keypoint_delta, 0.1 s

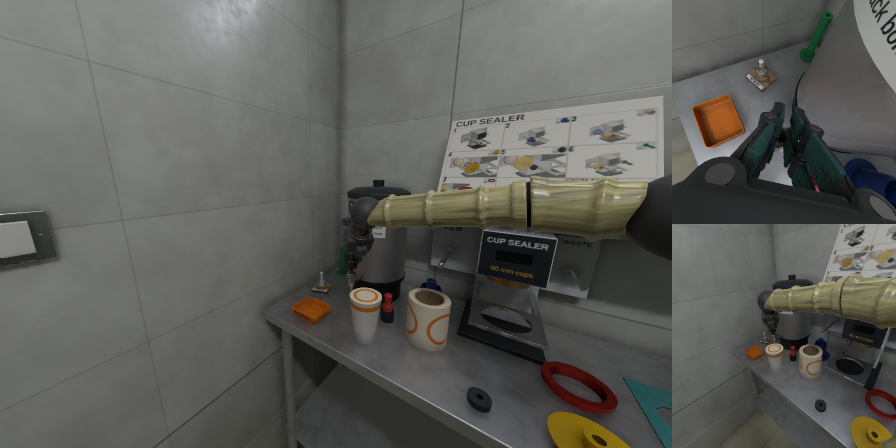R 51 288 718, -12 81 58, 98 0 21, 11. Base. Camera 477, 0 22 98, 100 0 0

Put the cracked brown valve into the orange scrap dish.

R500480500505500502496500500 B500500500
